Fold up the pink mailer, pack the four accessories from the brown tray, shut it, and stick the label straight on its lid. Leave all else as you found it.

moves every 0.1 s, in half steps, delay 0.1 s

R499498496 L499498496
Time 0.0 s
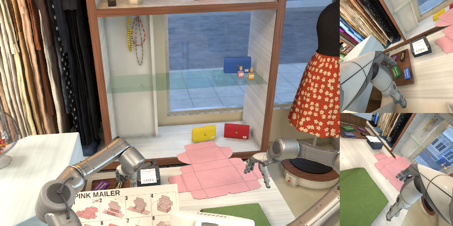C527 R588724534500600500453500588104t509490633i525612635m507613635r489613631e636650437 L453728530500600500547500412104t509510633i525388635m506387635r489387631e412666438

R499496498 L499496496
R499490498e500494506 L499490498e501496504
R501482496e499486504 L499482498e501488504
R501474496e499478504 L501476496e501480504
R499468496e500472506 L501470496e501472504
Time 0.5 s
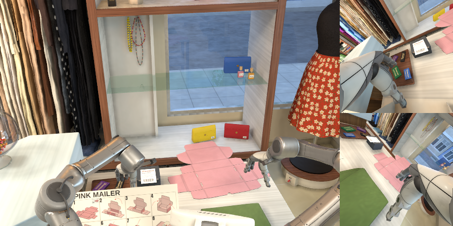C527 R588722534500600500453500588104t509490633i525612635m507613635r489613631e636649437 L453726530500600499547499412104t509510633i525388635m506387635r489387631e412665438

R499462498e501464508 L499462498e501466504
R499458498e500460506 L499458498e501462504
R499452496e499458504 L499452496e503460501
R499444496e498458501 L499444496e503458501
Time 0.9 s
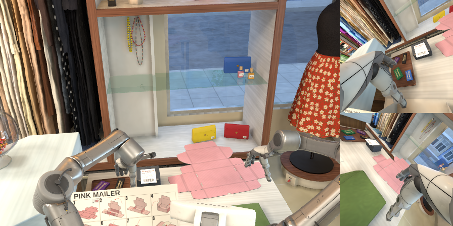C527 R588714534500600500453500588104t509490633i525612635m507613635r489613631e636641437 L453718530500600499547499412104t509510633i525388635m506387635r489387631e412657438

R499448496e499460503 L499450496e503460501
R499458496e500462506 L499458496e501464504
R499462496e500462506 L499462498e501464504
R499460498e500462506 L499460498e501462504
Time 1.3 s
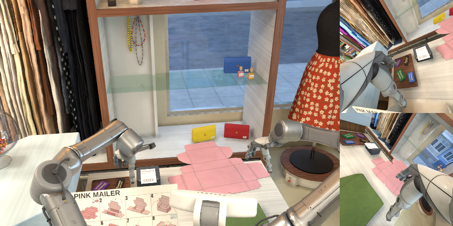C527 R588704534500600500453500588104t509490633i525612635m507613635r489613631e636632436 L453707530500600500547499412104t509510633i525388635m506387635r489387631e412647437

R501456496e500462506 L499458496e501462504
R501458496e500460506 L499458496e501462504
R499458496e500460506 L501458496e501462504
R499456496e500460506 L499456496e501462504
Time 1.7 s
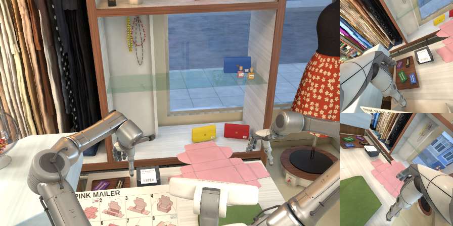C527 R588695534500600500453500588104t509490633i525612635m507613635r489613631e636623436 L453699530500600499547499412104t509510633i525388635m506387635r489387631e412638437

R499456496e500460506 L499456498e501462504
R499454496e500460506 L499456496e501462504
R499456496e500460506 L499458496e501462504
R501458497e500460506 L499458496e501462504
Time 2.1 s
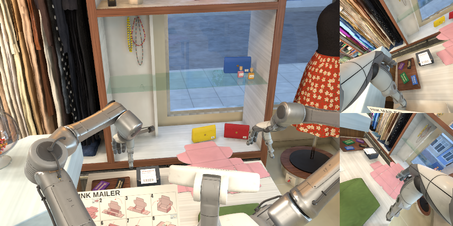C527 R588686534500600500453500588104t509490633i525612635m507613635r489613631e636614436 L453689530500600499547499412104t509510633i525388635m506387635r489387631e412629437

R501458497e500460506 L499456496e503462503
R499458496e500460506 L499458496e503462503
R499458496e500460506 L499460496e501464504
R499456496e500460506 L501458496e501462504
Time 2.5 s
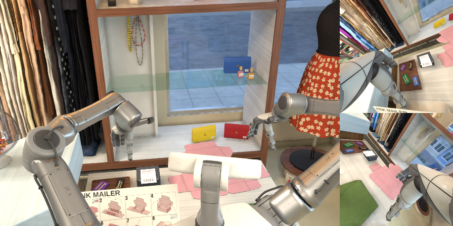C527 R588677534500600500453500588104t509490633i525612635m507613635r489613631e636605436 L453680530500600499547499412104t509510633i525388635m506387635r489387631e412620437

R499458496e500460506 L499458498e503462503
R499456496e500462506 L499456498e503462503
R499458496e500462506 L499458496e501464504
R499458496e500460506 L501458496e501464504
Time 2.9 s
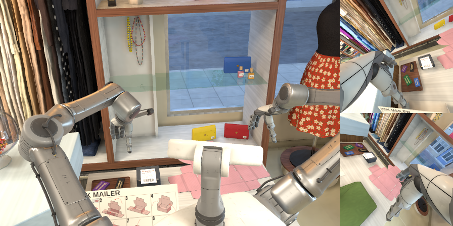C527 R588668534500600500453500588104t509490633i525612635m507613635r489613631e636596436 L453671530500600499547499412104t509510633i525388635m506387635r489387631e412611437

R499458496e500460506 L499458496e501464504
R499456496e500462506 L499458496e501462504
R501458496e500462506 L499458496e501464504
R501460496e500462506 L499460496e501464504
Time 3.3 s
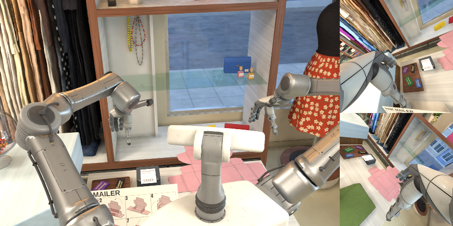C527 R588659534500600500453500588104t509490633i525612635m507613635r489613631e636587436 L453662530500600499547499412104t509510633i525388635m506387635r489387631e412602437

R499458496e501462508 L499460496e501464504
R499456496e501462508 L499456496e503462503
R499456496e500460506 L499456496e503462503
R499458496e500460506 L501458496e501462504
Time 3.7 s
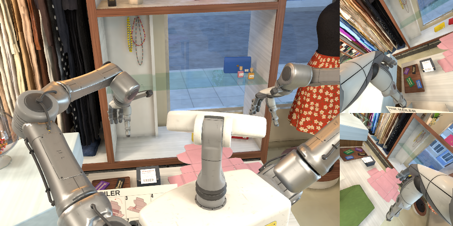C527 R588650534500600500453500588104t509490633i525612635m507613635r489613631e636578436 L453653530500600499547499412104t509510633i525388635m506387635r489387631e412593437

R499458496e501460508 L501458496e501464504
R501462496e501460508 L499462496e502464506
R501468496e502462510 L499470496e502466506
R499476496e502472510 L499476496e502474506
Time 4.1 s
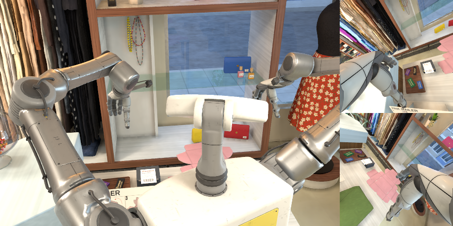C527 R588641534500600500453500588104t509490633i525612635m507613635r489613631e636569437 L453645530500600499547499412104t509510633i525388635m506387635r489387631e412584438

R499482496e501484508 L499482496e501486504
L499490496
hold
hold
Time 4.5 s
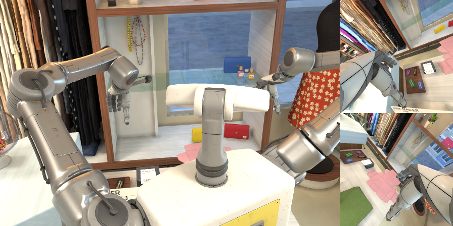C527 R588638534500600499453500588104t509490633i525612635m507613635r489613631e636564437 L453641530500600499547499412104t509510633i525388635m506387635r489387631e412580438

hold
hold
B499498501
B495492502
B490485504
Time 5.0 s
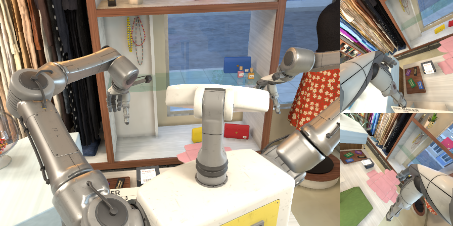C527 R588638534500600500453500588104t509490633i525612635m507613635r489613631e637564437 L453641530500600499547499412104t509510633i525388635m506387635r489387631e412580438

B485477506
B480470508
B476463510
R508498497 B472457512
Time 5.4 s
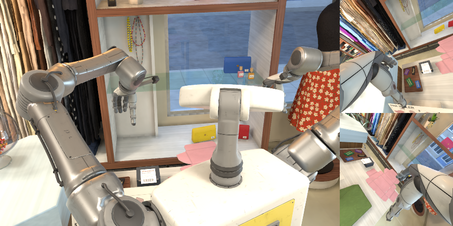C527 R596637534500600500451500587104t509490633i525612635m507613635r489613631e647565437 L461641528501600499549499413104t509510633i525388635m506387635r489387631e423580434

B469452513
B467449514
B465446515
B464444516
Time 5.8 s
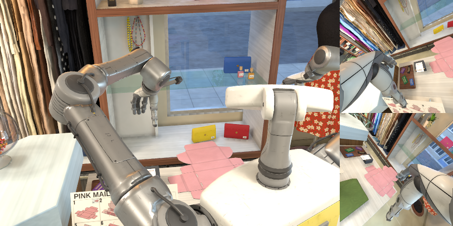C527 R615638535500600500448500585104t509490633i525612635m507613635r489613631e669565441 L481641523500600499552499415104t509510633i525388635m506387635r489387631e445580429

B463443516
B463443516
B464444515
B466446514
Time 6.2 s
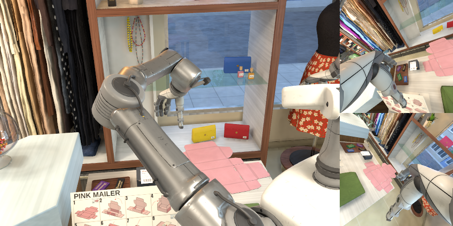C527 R638638537500600500444500583104t509490633i525612635m507613635r489613631e695564445 L504641518500600499556499417104t509510633i525388635m506387635r489387631e473580422

B468450514
B471454513
B474460511
B478466509
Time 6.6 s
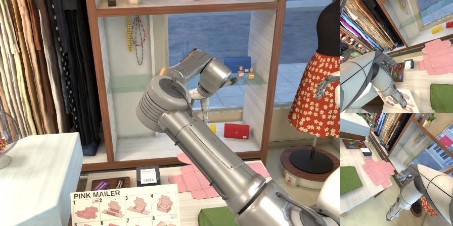C527 R657638540500600499440500580104t509490633i525612635m507613635r489613631e719564451 L524641516500600499560500420104t509510633i525388635m506387635r489387631e497580418

B482473507
B487480506
B492487504
B496494502
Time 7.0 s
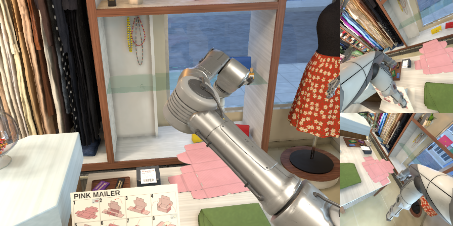C527 R668638542500600500438500579104t509490633i525612635m507613635r489613631e731564454 L536641514500600499562500421104t509510633i525388635m506387635r489387631e510580416

B498495503
B496490507
B493482513
B490474518
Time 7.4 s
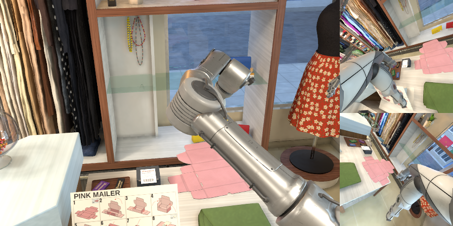C527 R668637543500600500437501578104t509490633i525612635m507613635r489613631e735564456 L536642514501600500563499422104t509510633i525388635m506387635r489387631e514580415

B488466523
B486460527
B484455531
B482451534
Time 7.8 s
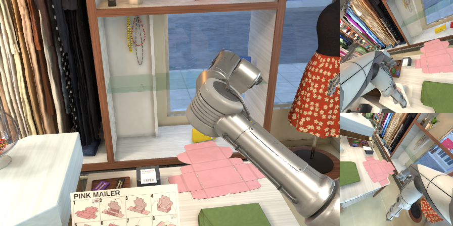C527 R673637550500600500432500574104t509490633i525612635m507613635r489613631e744565468 L543641511500600500568500427104t509510633i525388635m506387635r489387631e526580412

B482447536
B481444538
B480443539
B480443539
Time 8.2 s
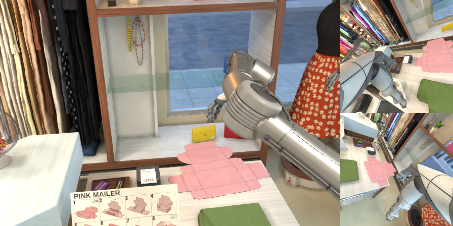C527 R676637562500600500425500566104t509490633i525612635m507613635r489613631e756565488 L551641509500600500576499435104t509510633i525388635m506387635r489387631e546580408

B481443539
B481445538
B481448536
B483452533
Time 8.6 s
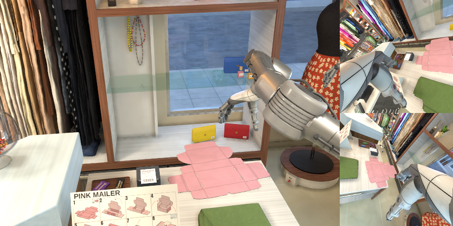C527 R679638575500600499417500556104t509490633i525612635m507613635r489613631e766564511 L561641508500600500583500444104t509510633i525388635m506387635r489387631e568580407

B485457530
B487463525
B489470520
B491477516
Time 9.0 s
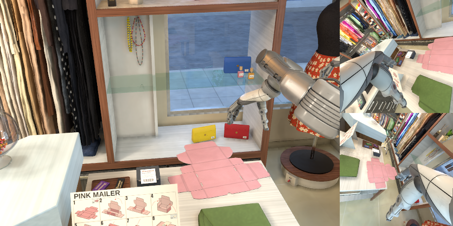C527 R680638585500600499412500548104t509490633i525612635m507613635r489613631e772564529 L569641507500600500588500452104t509510633i525388635m506387635r489387631e584580407

B494484511
B497492506
B499495503
B501492505
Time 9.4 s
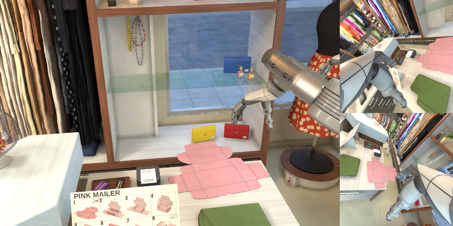C527 R680638589500600499411500545104t509490633i525612635m507613635r489613631e774564536 L572641507500600500589500455104t509510633i525388635m506387635r489387631e591580407

B502485510
B503477516
B504469520
B505463524
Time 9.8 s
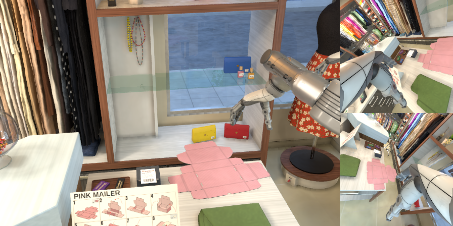C527 R676637592500600500409500542104t509490633i525612635m507613635r489613631e774565544 L571641507501600500591499458104t509510633i525388635m506387635r489387631e594580410

B506458528
B507452532
B508448535
B508446536
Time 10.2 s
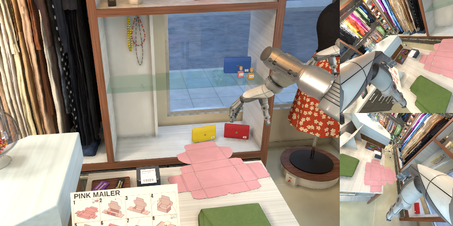C527 R668637607500600500406500535104t509490633i525612635m507613635r489613631e769565566 L571641514500600500594500466104t509510633i525388635m506387635r489387631e601580418

B508444537
B508443538
B509443538
B508445537
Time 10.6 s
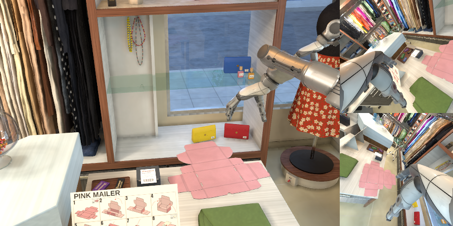C527 R655638624500600500403500524104t509490633i525612635m507613635r489613631e760564595 L568641520501600500597499477104t509510633i525388635m506387635r489387631e610580428

B507448535
B507452532
B507456529
B506461526
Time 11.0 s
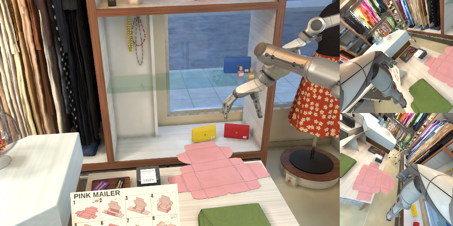C527 R641638638500600499401500513104t509490633i525612635m507613635r489613631e748564620 L566641526501600500599499487104t509510633i525388635m506387635r489387631e617580438

B504467522
B503474517
B502482512
B501490507
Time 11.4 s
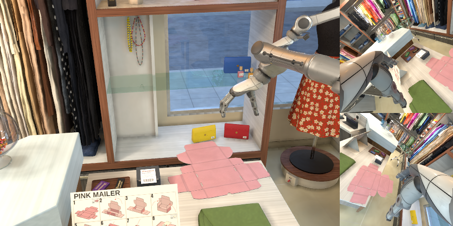C527 R631638647500600499400500506104t509490633i525612635m507613635r489613631e739564636 L564641530501600500600499494104t509510633i525388635m506387635r489387631e621580445

B501495502
B501495501
B501489503
B501481505
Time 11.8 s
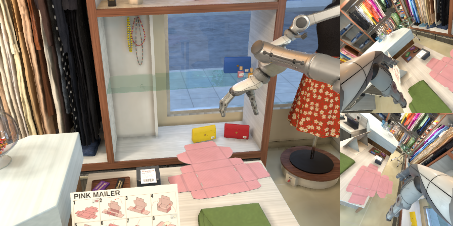C527 R629637648500600500400500505104t509490633i525612635m507613635r489613631e737564640 L564641530500600500600500495104t509510633i525388635m506387635r489387631e622580447

B502473507
B503467508
B503461510
B504456511
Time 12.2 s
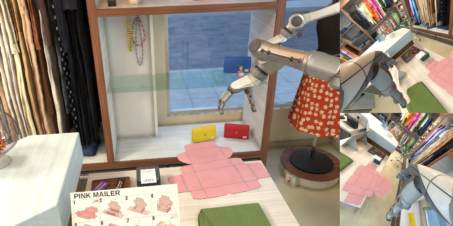C527 R626637657500600500400500503104t509490633i525612635m507613635r489613631e734565651 L563641538501600500600499497104t509510633i525388635m506387635r489387631e623580457

B504451512
B505448513
B505445514
B505444514
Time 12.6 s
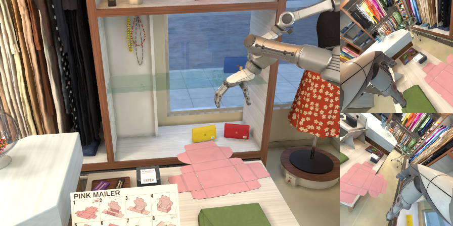C527 R620637675500600500400500499104t509490633i525612635m507613635r489613631e728565672 L561641553501600500600499501104t509510633i525388635m506387635r489387631e624580474

B505443515
B505442515
B505443515
B505446514
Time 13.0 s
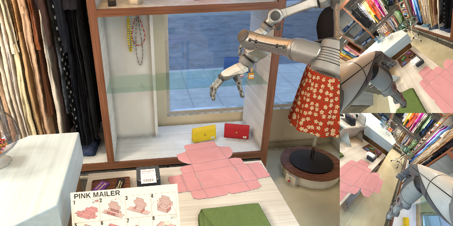C527 R611638695500600500400500495104t509490633i525612635m507613635r489613631e720564697 L558641571501600500600499506104t509510633i525388635m506387635r489387631e625580495

B505448513
B504451512
B504456511
B503462510
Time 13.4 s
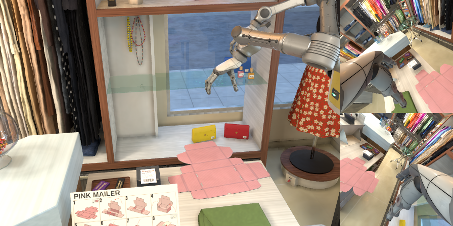C527 R603638713500600500400500491104t509490633i525612635m507613635r489613631e711564720 L555641587501600500600499510104t509510633i525388635m506387635r489387631e625580513

B503467508
B502473507
B502480505
B501488503
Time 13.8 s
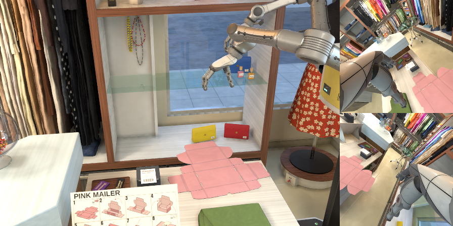C527 R597638725500600500401500488104t509490633i525612635m507613635r489613631e705564734 L552641597501600500599499512104t509510633i525388635m506387635r489387631e624580525

hold
hold
hold
hold
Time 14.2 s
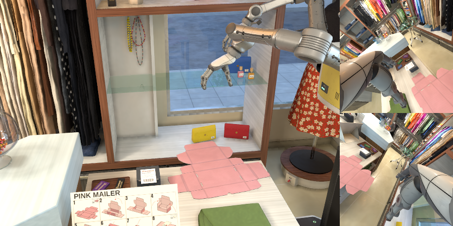C527 R596638727500600500401500487104t509490633i525612635m507613635r489613631e704564737 L552641599501600500599499513104t509510633i525388635m506387635r489387631e624580527

hold
hold
Lm500501500
Li498500500m499513501r500507501
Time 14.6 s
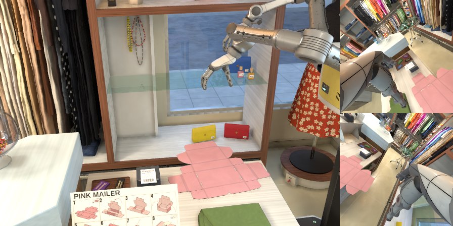C527 R596638727500600500401500487104t509490633i525612635m507613635r489613631e704565737 L552641599501600500599499513104t509510633i525388635m506387635r489387631e624580528

Li495500500m499546486r499535497
Li493500500m499557464r500565471
Li494500500m501546452r500557448
Lm501520464r503529447
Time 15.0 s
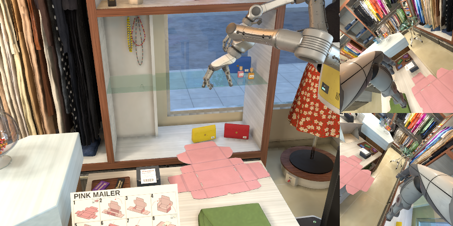C527 R596637727500600500401500487104t509490633i525612635m507613635r489613631e704564737 L552641599501600500599499513084t509510633i520387635m506433620r487427626e624580528

Lm501506481r501505473
Lm500501491r501501493
Lm500500496r500500496
L504498494r500500496
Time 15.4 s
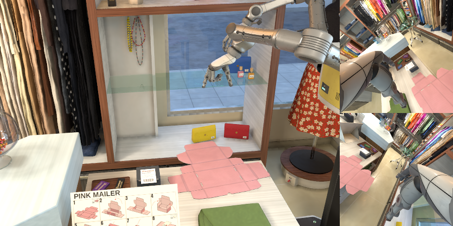C527 R596638727500600500401500487104t509490633i525612635m507613635r489613631e704564737 L552641599501600500599499513073t509510633i517388634m506453582r489456576e624580528

hold
hold
Ri498500500m499486499r500495501
Ri495500500m498458489r499471498
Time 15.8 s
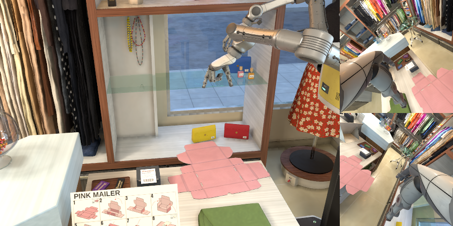C527 R596637727500600500401500487104t509490633i525612635m507613635r489613631e704564737 L552641599501600500599499513073t509510633i517388634m506453581r489456572e624580528

Ri493500500m499441463r499437474
Ri494500499m501453449r500439447
Rm502478460r506466449
Rm501495481r503493469
